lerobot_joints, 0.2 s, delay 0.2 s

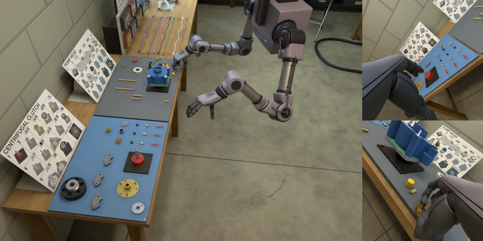R joints -6 11 112 13 -58 0, 482 -302 5, 18 4 -98, 98 8 18, 13, tips 15 26 109, 22 64 110, 5 44 67, -11 40 60, -27 38 54. L joints 12 34 126 25 -82 1, 523 386 225, 26 20 -94, -95 24 -21, 96, tips 15 12 123, 26 -105 124, 5 -106 125, -16 -106 122, -40 -102 103. Torso joints 554. Base. Camera 841 1381 1213, -16 -69 -70, -98 22 0
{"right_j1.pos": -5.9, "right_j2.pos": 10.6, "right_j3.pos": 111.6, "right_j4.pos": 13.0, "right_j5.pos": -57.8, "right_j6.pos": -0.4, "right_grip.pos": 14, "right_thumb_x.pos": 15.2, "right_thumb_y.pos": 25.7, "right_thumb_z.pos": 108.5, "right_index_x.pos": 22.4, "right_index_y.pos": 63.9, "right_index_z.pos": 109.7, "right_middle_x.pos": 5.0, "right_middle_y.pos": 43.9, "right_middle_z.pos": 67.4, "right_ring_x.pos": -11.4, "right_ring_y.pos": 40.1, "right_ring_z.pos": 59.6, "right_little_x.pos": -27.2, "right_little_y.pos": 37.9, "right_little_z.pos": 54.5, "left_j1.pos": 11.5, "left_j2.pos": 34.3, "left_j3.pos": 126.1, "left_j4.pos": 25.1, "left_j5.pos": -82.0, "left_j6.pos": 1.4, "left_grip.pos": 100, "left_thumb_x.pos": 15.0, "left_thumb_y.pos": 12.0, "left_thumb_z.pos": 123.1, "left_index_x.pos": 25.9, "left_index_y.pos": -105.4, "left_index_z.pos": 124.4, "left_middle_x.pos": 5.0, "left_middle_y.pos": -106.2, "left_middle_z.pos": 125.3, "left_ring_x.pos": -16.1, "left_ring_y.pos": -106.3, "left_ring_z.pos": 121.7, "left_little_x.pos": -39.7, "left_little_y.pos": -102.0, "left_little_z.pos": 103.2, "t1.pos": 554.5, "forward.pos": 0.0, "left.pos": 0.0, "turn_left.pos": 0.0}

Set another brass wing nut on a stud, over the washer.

{"right_j1.pos": -5.4, "right_j2.pos": 11.3, "right_j3.pos": 114.5, "right_j4.pos": 13.1, "right_j5.pos": -60.9, "right_j6.pos": 0.6, "right_grip.pos": 0, "right_thumb_x.pos": 15.9, "right_thumb_y.pos": 29.7, "right_thumb_z.pos": 107.0, "right_index_x.pos": 21.5, "right_index_y.pos": 59.4, "right_index_z.pos": 107.7, "right_middle_x.pos": 5.0, "right_middle_y.pos": 43.9, "right_middle_z.pos": 64.9, "right_ring_x.pos": -11.4, "right_ring_y.pos": 41.1, "right_ring_z.pos": 58.0, "right_little_x.pos": -27.3, "right_little_y.pos": 39.3, "right_little_z.pos": 52.4, "left_j1.pos": 11.6, "left_j2.pos": 34.2, "left_j3.pos": 126.1, "left_j4.pos": 25.1, "left_j5.pos": -82.1, "left_j6.pos": 1.3, "left_grip.pos": 100, "left_thumb_x.pos": 15.0, "left_thumb_y.pos": 12.0, "left_thumb_z.pos": 123.1, "left_index_x.pos": 25.9, "left_index_y.pos": -105.4, "left_index_z.pos": 124.4, "left_middle_x.pos": 5.0, "left_middle_y.pos": -106.2, "left_middle_z.pos": 125.3, "left_ring_x.pos": -16.1, "left_ring_y.pos": -106.3, "left_ring_z.pos": 121.7, "left_little_x.pos": -39.7, "left_little_y.pos": -102.0, "left_little_z.pos": 103.2, "t1.pos": 554.5, "forward.pos": 0.0, "left.pos": 0.0, "turn_left.pos": 0.0}
